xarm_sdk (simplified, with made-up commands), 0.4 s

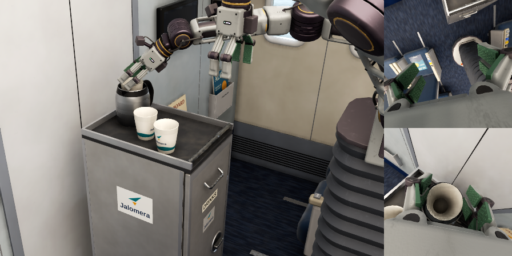R 880 63 1164, 68 28 -68, 38 -92 0, 73. L 434 263 1347, 0 0 -100, 0 -100 0, 112. Camera 49 1181 1710, 41 -78 -47, -88 -48 3
right.set_servo_cartesian([880.4, 63.4, 1164.1, 179.8, -47.0, 22.6])
right.set_gripper_position(555)
left.set_servo_cartesian([434.4, 263.3, 1347.3, 180.0, 0.1, 0.1])
left.set_gripper_position(850)

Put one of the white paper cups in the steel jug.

right.set_servo_cartesian([880.4, 63.5, 1164.4, 179.9, -47.0, 22.5])
right.set_gripper_position(721)
left.set_servo_cartesian([434.8, 263.3, 1347.1, 180.0, 0.0, 0.1])
